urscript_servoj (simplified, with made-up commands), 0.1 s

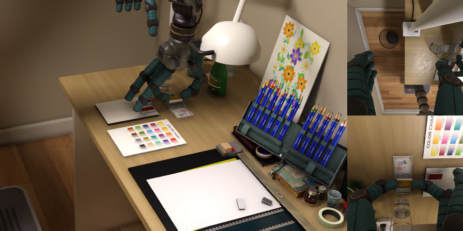R joints 10 80 21 68 -58 50 -140, 785 -77 35, -3 1 -100, -100 1 3, 40, tips 0 -37 208, 37 153 215, 0 32 211, -37 153 215. L joints -3 57 -15 82 -12 41 94, 782 247 205, 0 0 -100, 0 -100 0, 202, tips 0 120 232, 37 -117 234, 0 -117 234, -37 -117 234. Torso joints 241. Camera -17 -1586 1030, 40 75 -53, 90 -43 7
right: servoj([0.1766, 1.3951, 0.3654, 1.1859, -1.0104, 0.8696, -2.4474])
right: rq_move(204)
right: set_thumb([0.000, -0.037, 0.208])
right: set_index([0.037, 0.153, 0.215])
right: set_middle([0.000, 0.032, 0.211])
right: set_ring([-0.037, 0.153, 0.215])
left: servoj([-0.0594, 0.9912, -0.2564, 1.4273, -0.2060, 0.7165, 1.6447])
left: rq_move(0)
left: set_thumb([0.000, 0.120, 0.232])
left: set_index([0.037, -0.117, 0.234])
left: set_middle([0.000, -0.117, 0.234])
left: set_ring([-0.037, -0.117, 0.234])
set_torso([0.241])

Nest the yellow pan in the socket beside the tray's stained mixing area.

right: servoj([0.1767, 1.3918, 0.3631, 1.1935, -1.0144, 0.8610, -2.4419])
right: rq_move(209)
right: set_thumb([0.000, -0.035, 0.208])
right: set_middle([0.000, 0.031, 0.210])
